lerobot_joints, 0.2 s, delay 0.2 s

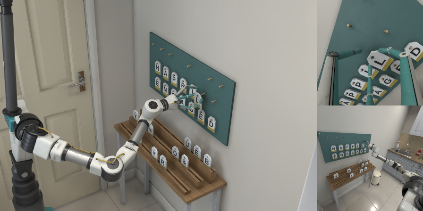R joints 74 46 -56 91 6 -38 -118, 912 -301 466, 100 4 -1, -1 0 -100, 60, tips 0 -36 199, 32 18 200, -32 18 200. Torso joints 258. Base. Camera -221 -1792 1536, 44 73 -52, 86 -51 1
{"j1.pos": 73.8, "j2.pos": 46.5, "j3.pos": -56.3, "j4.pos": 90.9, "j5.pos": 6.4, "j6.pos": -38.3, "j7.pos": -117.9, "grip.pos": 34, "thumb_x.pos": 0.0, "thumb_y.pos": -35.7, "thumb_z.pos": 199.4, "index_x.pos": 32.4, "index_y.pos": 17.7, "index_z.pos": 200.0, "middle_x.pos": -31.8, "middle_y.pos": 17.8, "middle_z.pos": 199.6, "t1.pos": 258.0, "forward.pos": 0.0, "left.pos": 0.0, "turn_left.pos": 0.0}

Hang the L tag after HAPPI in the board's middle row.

{"j1.pos": 74.6, "j2.pos": 45.6, "j3.pos": -56.5, "j4.pos": 89.1, "j5.pos": 6.7, "j6.pos": -37.5, "j7.pos": -118.3, "grip.pos": 26, "thumb_x.pos": 0.0, "thumb_y.pos": -35.5, "thumb_z.pos": 199.4, "index_x.pos": 16.9, "index_y.pos": 15.5, "index_z.pos": 196.6, "middle_x.pos": -18.1, "middle_y.pos": 15.9, "middle_z.pos": 197.7, "t1.pos": 257.9, "forward.pos": -0.1, "left.pos": 0.1, "turn_left.pos": 0.0}
